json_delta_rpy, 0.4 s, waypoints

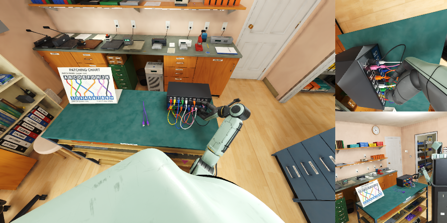R 508 383 1037, -15 98 -10, -8 -11 -99, 11, tips 20 35 149, 21 77 150, 8 53 90, -13 49 80. Base. Head 59 52. Camera 69 64 1606, 32 53 -79, 86 -51 0

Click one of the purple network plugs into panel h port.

{"arm": {"position": {"x": -54.2, "y": 55.9, "z": 33.3}, "rotation": {"roll": -5.1, "pitch": -11.8, "yaw": 0.8}, "grip": 0.10, "thumb": {"thumb_x": 0.4, "thumb_y": 0.1, "thumb_z": -0.2}, "index": {"index_x": -0.2, "index_y": 0.5, "index_z": 0.0}, "middle": {"middle_x": -0.2, "middle_y": -0.1, "middle_z": -0.1}, "ring": {"ring_x": 0.0, "ring_y": -0.1, "ring_z": -0.7}}, "head": {"pan": -0.1, "tilt": 0.0}}
